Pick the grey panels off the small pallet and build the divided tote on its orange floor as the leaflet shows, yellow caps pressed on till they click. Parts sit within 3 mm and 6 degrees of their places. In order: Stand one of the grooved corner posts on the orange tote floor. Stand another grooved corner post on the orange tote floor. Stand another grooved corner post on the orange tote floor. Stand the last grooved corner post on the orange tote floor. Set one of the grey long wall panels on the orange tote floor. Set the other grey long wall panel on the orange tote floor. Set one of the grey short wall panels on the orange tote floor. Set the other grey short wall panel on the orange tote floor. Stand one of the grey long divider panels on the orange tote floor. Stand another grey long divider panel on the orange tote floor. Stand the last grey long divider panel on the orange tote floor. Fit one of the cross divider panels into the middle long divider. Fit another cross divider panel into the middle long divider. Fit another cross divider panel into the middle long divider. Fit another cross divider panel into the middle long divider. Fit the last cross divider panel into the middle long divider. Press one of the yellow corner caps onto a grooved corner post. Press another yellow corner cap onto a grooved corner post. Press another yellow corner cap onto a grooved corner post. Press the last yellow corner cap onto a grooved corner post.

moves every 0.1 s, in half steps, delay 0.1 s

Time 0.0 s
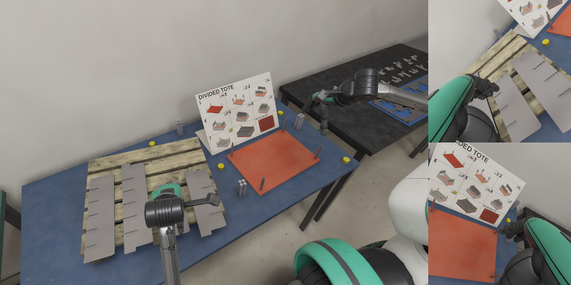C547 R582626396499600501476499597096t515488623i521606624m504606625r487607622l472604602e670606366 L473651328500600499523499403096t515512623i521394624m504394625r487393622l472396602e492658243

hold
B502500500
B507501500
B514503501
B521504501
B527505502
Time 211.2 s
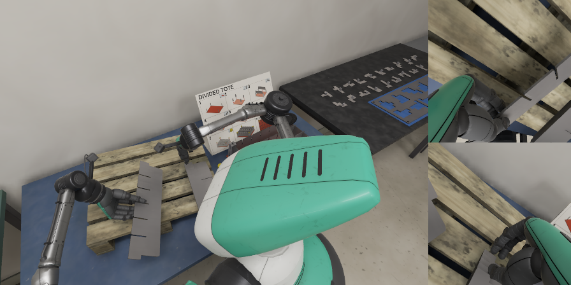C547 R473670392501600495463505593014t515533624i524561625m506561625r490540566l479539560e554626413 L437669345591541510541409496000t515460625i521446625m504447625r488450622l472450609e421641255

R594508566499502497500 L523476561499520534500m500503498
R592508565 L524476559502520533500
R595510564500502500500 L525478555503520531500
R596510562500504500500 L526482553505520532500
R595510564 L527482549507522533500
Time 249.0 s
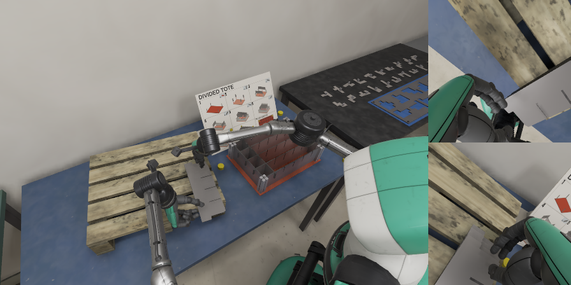C547 R485673387502600494468506594014t515533624i524561626m506561625r490540566l479539560e575629388 L482671336583549525544413524027t515474624i524432625m506432625r490460566l479461559e489631254

hold
hold
hold
hold
hold
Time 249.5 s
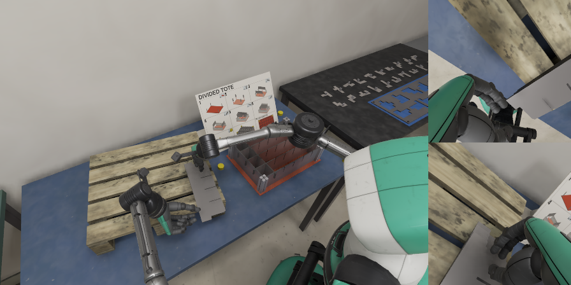C547 R485677387502600494468506594014t515533624i524561626m506561625r490540566l479539560e575631388 L481670333588540525536409519027t515474624i524432625m506432625r490460566l479461559e489632252

L498500499
L498500499
hold
hold
R495520518 L500506488507502488500
R489540533500502500500 L499510477512506475500
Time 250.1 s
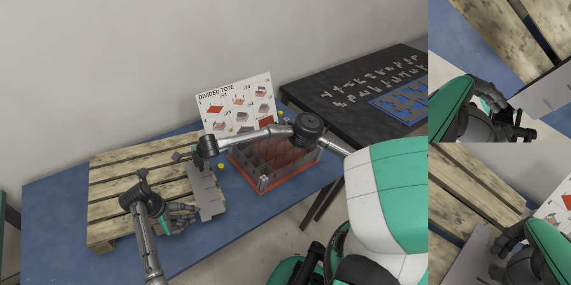C547 R485677387502600494468506594014t515533624i524561626m506561625r490540566l479539560e575631389 L480671333588540525536409519027t515474624i524432625m506432625r490460566l479461559e489632252

R490538526 L497518473515506469500
R495518509 L497520476515506469500
R505506491500500500500t501500500 L500522479513506473500
R510506478 L503526486512506475500
R514506462 L506534494508506477500
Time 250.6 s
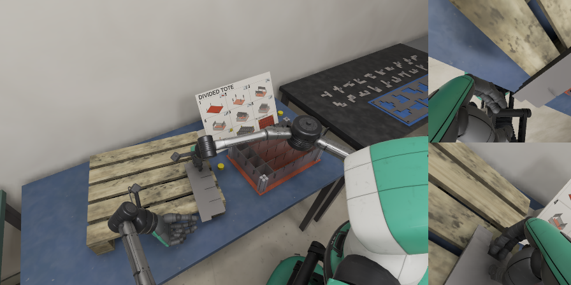C547 R483683391502600494468506595012t514534624i524561626m506561625r490540566l479539560e574634388 L480674327596515524514401507027t515474624i524432625m506432625r490460566l479461559e489640250

R517506448498496499500 L507542499508506482500
R520506440t500496501 L509552509504504489500
R521506438499496497500 L511558517
R521506438499494497500i499499499 L507540516501500498500
R521506438t500495501
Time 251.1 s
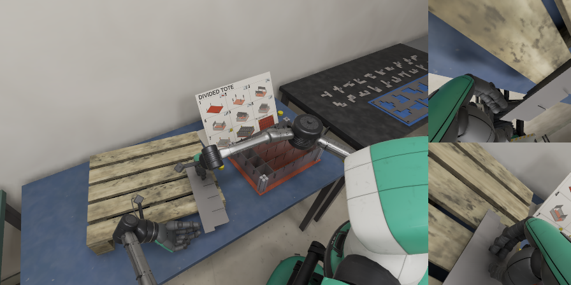C547 R487683379502600494467507594012t515535624i524561626m506561625r490540566l479539560e575633389 L482685328598501520500400501027t515474624i524432625m506432625r490460566l479461559e489647254

R521506438498496499500t500495502
R520504440498494499500t499494502 L500498500
R515506460t500499500m500499499 L500500500
R507506483501498498500t500505499i500497500m500496499r500500498l500500498
Rt500507498r500500497
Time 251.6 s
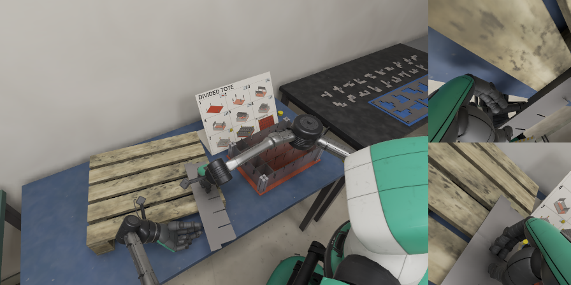C547 R491683365502600493463507592012t516534624i523561625m506561625r490540566l479539560e574633388 L483687328598500520500400501027t515474624i524432625m506432625r490460566l479461559e489648255

Ri500497499m500495499r500500497l501500497
Rt500501500i500499500m500498500r500500497 L503498502t500497500i500503500m500503500
Rt500497501i500501501r500500497l500500498 L517498510i500501500m500501500e498492495
Rt500496501i500502501m500501500r500501498l500500498 L534498517t501491498i499504499m500504499r500500499l500500499
Rt500496501r500501500 L545500522t500499500i500501500m500501500r500500501l501500500
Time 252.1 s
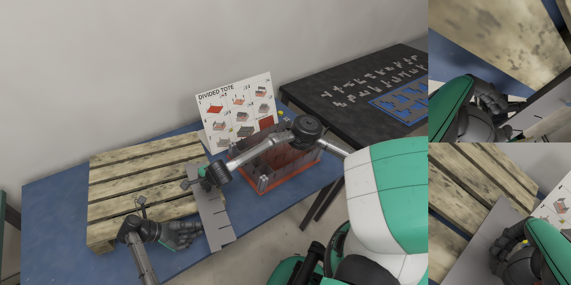C547 R492683365503600494463507593004t516539623i523558625m506559625r490540561l479540556e574633388 L484687329598501520500400501024t515472624i524434625m506434625r490460566l479461559e489648254

Rl500500501 L543498521t500495498i500503499m500503499r500500499l500500499
Rt500497501r500500502 L527500513t499502501i500500501m500501501r500500501l500500501
Rl500500502 Lt500498500i500501500m500501500r499500500l500500501
Rm500501500r500500502 Lt501492498i499504499m500504499r500499498l500499498
Rl500500501 L500500500500502500500t500500501i500501500m500501500r500499500l501500500
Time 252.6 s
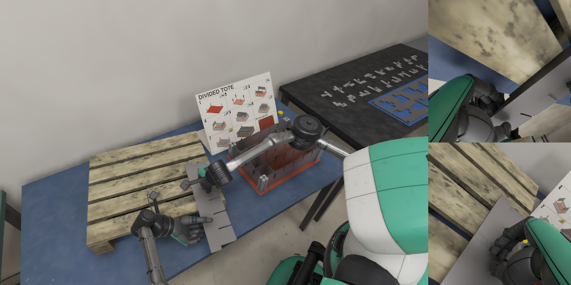C547 R492683365503600494463507593008t516537623i523559625m506560625r491541562l479540556e574633388 L492687333598501520500400501017t515468624i524436625m506436625r490460566l479461560e489648253

Rt500497500r500500502l500500501 L500500500t500497499i500503499m500503499r500500499l500500499
Lt499501502i501502501m500503501r500501502l500500501
Lt499499501i500503501l500500501
Lt500499501i500503501m500503501r500500501
Rt500502500i500501500m500499500 Lt500496500i500505500m500505500
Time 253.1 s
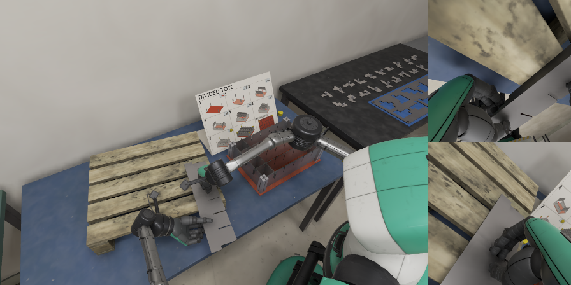C547 R492683365503600493463507593010t515535623i523559625m506561625r491541565l478539558e574633388 L492687333598501519500400501009t515465624i524440626m506441625r490460566l478461559e489648253

Rt500504500i500499500m500498500r499500498l501500498 Lt500495500i500506500m500505500
Rm500497499r499500497 Lt500497500i500506500m500505500
Rt500504499m500497499r500500497l501500498 Lt500497499i500502499m500501499
Rt500502500r500501497l500501498 Lt501490496i499504497m499503497r500500498l500500498
Rt499500500m500498500r500501499 Lt502483493i498506496m499506496r500500497l501500497
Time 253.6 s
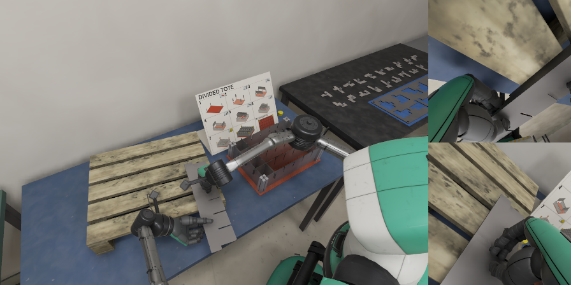C547 R492683365503600493463507593007t515537624i523559625m507560625r490540562l479540556e574633388 L492687333598501519500400501001t515462625i524447626m507446626r490460566l479461560e489648253

Rt500499500i500501500l500500501 Lt502482493i498507497m499507497r500500497
Rt500498500m500499500r500500502 Lr500500497l501499497
R501498498 Lr500500497
R499464502t500497501i501502501m500501500r500500502l500500501 Lr500500497l500500498
R498426508t500497501r500500502l500500502 L498496499r500500497l500500498
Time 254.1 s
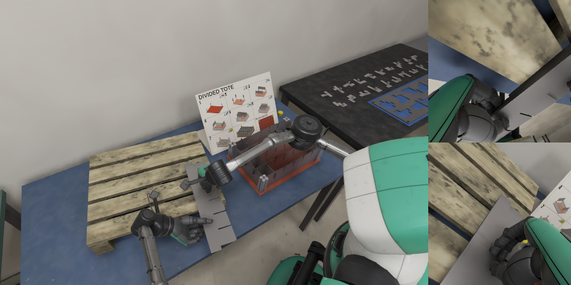C547 R492683365503600493463507593007t516537623i523559625m507559625r490541562l478540556e574633388 L492687333598501519500400501000t515461624i523448625m505447624r490460562l479460555e489648253

R505408516t500497501i500502500m500502500r500500502 L496474500
R516422525i500501500r500500502l500500502 L494452499r500499497l500499498
R538454544500502500500 L492440502500498504500
R557486559r500499501 L492444510498498508500
R570506571500502500500r500499501l501499501 L495452522495496518500i498509496r500499499l500499499
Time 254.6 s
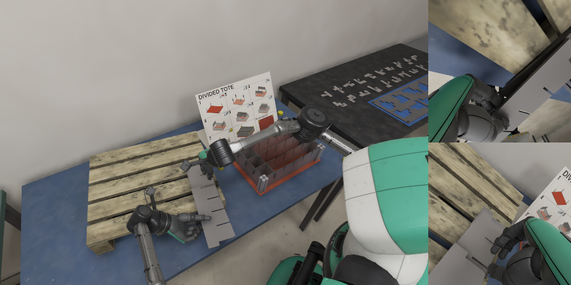C547 R495665371503600494463507593013t515533624i524561625m507561625r490541565l478540559e578625391 L491680333598502520501400501000t515460624i524446625m505448624r490459557l479459552e489645252

R576514574 L498460536493494526500e500460516
R577518575500502500500 L500466541490490531500
R577516575 L499468543491490534500t501484494r499499499
R577516575499502497500 L500472541491490534500
R576516574 L502472542489490533500
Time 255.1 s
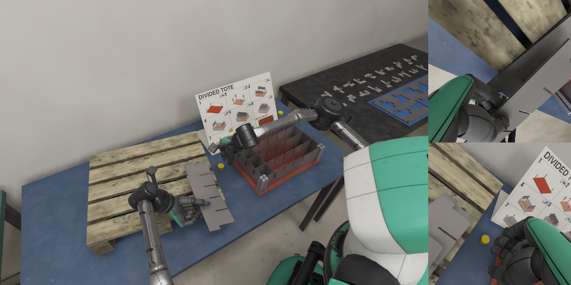C547 R514669389502600494464507593013t515533625i524561625m507561625r490540566l479539560e599628407 L489670342594524525523403509000t515460624i523446625m505448624r490458556l478458551e489636257

R576518574501502498500 L503474540488490534500
R577518575 L505474541488490534500
R578516573500504500500 L506476538486490533500
R578516573 L507478536486490533500
R576516574 L508480534486490533500e517454539
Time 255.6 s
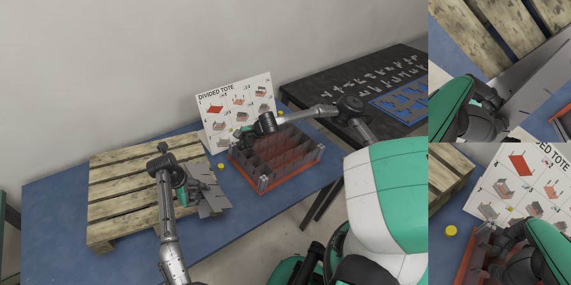C547 R534673409502600494466507594013t515533625i524561625m507561625r490540566l479539560e623632415 L489665353580554528549416523000t515460624i523446625m505448624r490458556l478458551e491626265

R577516575501502498500 L510482531484490532500t500484493m500505497r500499500
R578516573 L511482529484490532500
R572516567500502500500 L511484529484490532500
R546508544 L513488526483490531500
R518502517 L516490525483490531500
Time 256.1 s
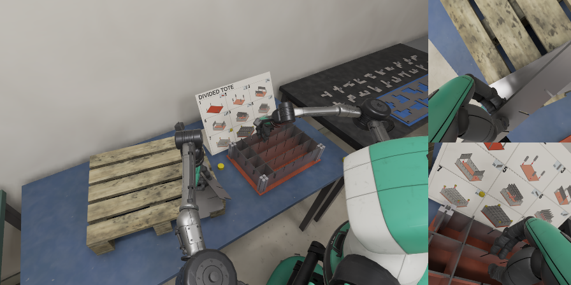C547 R553677427502600494468507594013t515533625i524561625m507561625r490540566l479539560e646636414 L491661361558578525568437538000t515460624i523446625m506447624r490457556l478458551e496616276

L515492522483490531500
L515494522481490531500
L517494519481490531500
L520496518481490531500
L518498517479490530500
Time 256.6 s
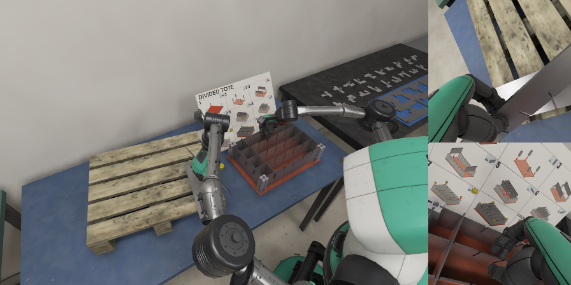C547 R555678429502600494468507594013t515533625i524561625m507561625r490540566l479539560e648637413 L494660367533593514577465553000t515460624i523446625m506447624r490457556l478458551e504610289

L518500517477490529500e551492560
L518500517479490530500t500485494
L519500515480492528500
R500498500 L513500509488496518500
L505500503496498507500
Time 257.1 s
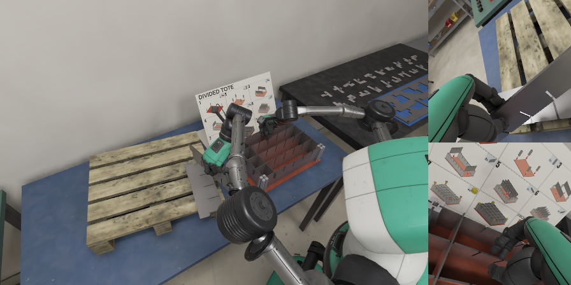C547 R555678430502600494468507594013t515533625i524561625m507561625r490540566l479539560e648637413 L497660370507600497577496564000t515460624i523446625m506447624r490457556l478458551e517609304

hold
hold
hold
hold
B499496499
